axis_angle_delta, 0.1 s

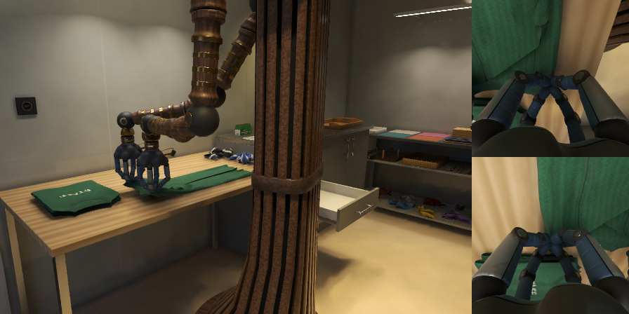R 650 6 863, 0 0 -100, -43 90 0, 6, tips 0 -13 174, 14 0 173, 0 12 173, -9 -3 171. L 463 71 862, 0 0 -100, -90 -43 0, 6, tips 0 14 174, 13 1 173, -2 -12 172, -10 -1 171. Base. Camera -429 1182 1319, 40 -89 -22, -91 -41 0

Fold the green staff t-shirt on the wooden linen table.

right position: 0.0 0.1 0.1; rotation: 0.42 -0.91 -0.02 0.2; gripper: 0.0; thumb: 0.0 2.1 -1.5; index: -3.1 0.0 -2.4; middle: 0.0 -3.1 -2.4; ring: 2.7 0.3 -2.2
left position: 0.0 0.0 0.1; rotation: -0.57 -0.82 -0.08 0.2; gripper: 0.0; thumb: 0.0 -2.1 -1.5; index: -3.1 0.0 -2.4; middle: 0.2 3.0 -2.3; ring: 2.7 0.0 -2.1
base: 0.0 0.0 0.0
